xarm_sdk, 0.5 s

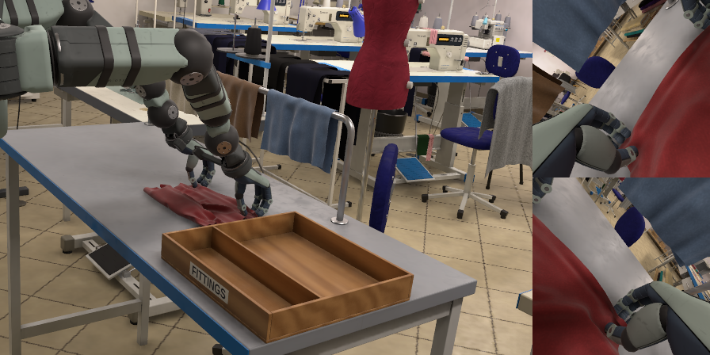R 636 -114 831, 1 0 -100, 100 2 1, 13, tips 13 29 103, 18 54 105, 4 55 104, -10 52 102. L 634 91 832, 1 -1 -100, -100 5 -1, 14, tips 13 -28 104, 17 -53 105, 3 -55 105, -11 -52 102. Base. Camera -221 -1243 1354, 59 75 -30, 80 -60 9
right.set_servo_cartesian([635.9, -114.3, 831.4, 179.6, -0.2, 91.4])
right.set_gripper_position(140)
right.move_thumb(12.9, 28.6, 103.1)
right.move_index(17.9, 54.1, 104.6)
right.move_middle(3.8, 54.9, 104.4)
right.move_ring(-10.4, 52.5, 102.2)
left.set_servo_cartesian([633.7, 91.3, 831.7, -179.4, -0.5, -92.9])
left.set_gripper_position(145)
left.move_thumb(12.9, -27.9, 103.5)
left.move_index(17.5, -53.3, 104.8)
left.move_middle(3.5, -55.3, 104.7)
left.move_ring(-10.5, -51.8, 102.0)
base.move(0.0, 0.0, 0.0)

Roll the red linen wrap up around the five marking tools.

right.set_servo_cartesian([636.4, -114.3, 828.5, 179.7, -0.2, 91.4])
right.set_gripper_position(17)
right.move_thumb(13.5, 36.5, 101.6)
right.move_index(17.9, 48.9, 104.0)
right.move_middle(3.6, 51.6, 103.8)
right.move_ring(-10.4, 49.6, 102.2)
left.set_servo_cartesian([632.3, 91.8, 827.3, -179.6, -0.4, -92.8])
left.set_gripper_position(1)
left.move_thumb(13.8, -36.7, 101.3)
left.move_index(17.5, -46.9, 103.5)
left.move_middle(3.5, -51.3, 104.1)
left.move_ring(-10.5, -48.8, 102.0)
base.move(-0.2, 0.0, 0.0)
